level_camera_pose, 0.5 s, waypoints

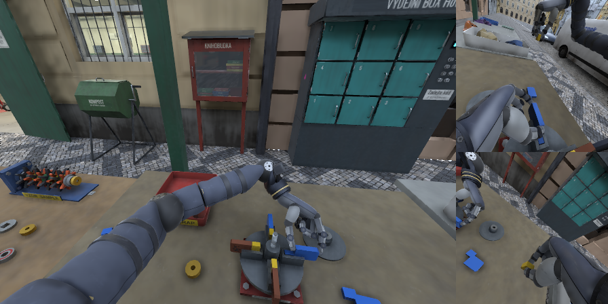R 447 288 173, 0 100 0, 14 0 99, 0, tips 16 37 124, 16 57 125, 7 45 63, -10 43 56, -22 42 51. L 195 423 275, -13 59 -80, -99 -4 13, 32, tips 17 -15 124, 17 -79 126, 6 -45 63, -10 -43 56, -22 -41 51. Base. Camera 1342, 0 48 88, 100 0 0
R612572293500600500514500599000t500500500i500500500m500500500r500500500l500500500 L549606319487559420401496513032t500500500i500500500m500500500r500500500l500500500 B500500500

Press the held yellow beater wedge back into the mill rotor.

Rt503526489i506474486r500499500 L549608319487559420401496513016t506463489i502536489m500501501
